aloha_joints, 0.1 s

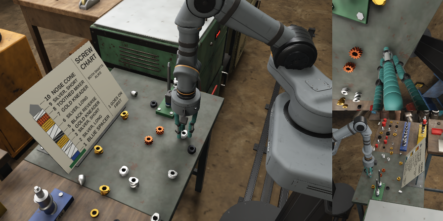R joints 57 -67 54 126 12 0 35, 428 -79 26, 0 0 -100, -58 -81 0, 31. Torso joints 817. Base. Camera 265 612 841, 23 -67 -70, -95 -32 -1
[0.991, -1.176, 0.941, 2.203, 0.201, 0.000, 0.608, 0.24, 0.817, 0.000, 0.000, 0.000]

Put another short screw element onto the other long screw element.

[0.851, -0.993, 0.836, 2.313, 0.170, -0.003, 0.598, 0.22, 0.817, 0.000, 0.000, 0.000]
